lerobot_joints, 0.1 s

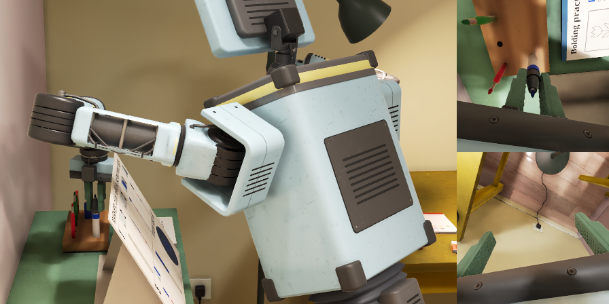R joints 113 74 -78 104 91 -99 30, 461 -441 175, -1 0 -100, 0 100 0, 110. L joints 135 47 -117 109 -82 73 -3, 486 241 112, 1 0 -100, -87 -49 0, 18. Torso joints 406. Base. Camera -867 1301 762, 63 -72 -29, -75 -66 3
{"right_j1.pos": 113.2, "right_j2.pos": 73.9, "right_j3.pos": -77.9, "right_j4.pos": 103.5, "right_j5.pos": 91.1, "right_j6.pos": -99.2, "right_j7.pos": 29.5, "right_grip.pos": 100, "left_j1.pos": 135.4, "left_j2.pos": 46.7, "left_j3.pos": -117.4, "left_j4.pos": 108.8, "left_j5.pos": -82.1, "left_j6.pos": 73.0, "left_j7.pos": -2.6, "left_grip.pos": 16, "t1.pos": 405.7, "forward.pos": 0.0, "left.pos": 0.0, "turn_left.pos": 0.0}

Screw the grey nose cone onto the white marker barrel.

{"right_j1.pos": 113.3, "right_j2.pos": 73.9, "right_j3.pos": -77.9, "right_j4.pos": 103.5, "right_j5.pos": 91.1, "right_j6.pos": -99.2, "right_j7.pos": 29.6, "right_grip.pos": 100, "left_j1.pos": 135.4, "left_j2.pos": 46.7, "left_j3.pos": -117.5, "left_j4.pos": 108.6, "left_j5.pos": -81.9, "left_j6.pos": 73.3, "left_j7.pos": -2.8, "left_grip.pos": 30, "t1.pos": 405.5, "forward.pos": -0.1, "left.pos": 0.0, "turn_left.pos": 0.0}
